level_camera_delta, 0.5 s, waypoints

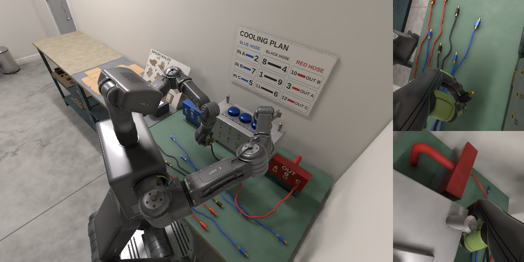R 314 776 647, -28 94 21, 52 33 -79, 8, tips 4 36 123, 24 56 126, -1 61 129, -10 43 56, -22 42 50. L 82 770 711, 53 85 8, 85 -53 6, 9, tips 15 -33 124, 24 -59 125, 7 -56 124, -10 -42 56, -22 -42 51. Base. Camera 922, 1 70 71, 100 -2 0

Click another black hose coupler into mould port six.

R501501502502497498492t514529488i496483493m507478489r500499500l500500500 L503502503500500500491t503472489i497515494m498513494r500501501l500500500 B500500501
